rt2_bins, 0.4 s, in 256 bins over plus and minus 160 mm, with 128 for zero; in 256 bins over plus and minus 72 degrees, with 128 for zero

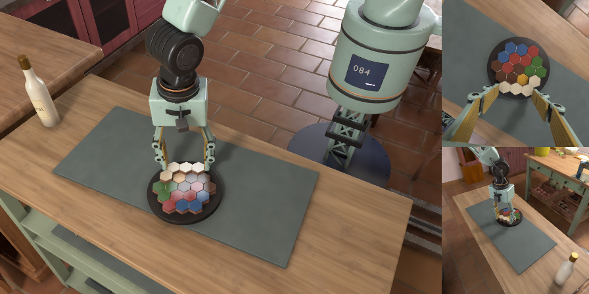R 812 -301 58, 0 -1 -100, 49 -87 1, 94. Camera 1307 82 787, -59 -33 -74, -49 87 0

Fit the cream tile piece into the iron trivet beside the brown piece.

0 128 128 120 128 128 128 123
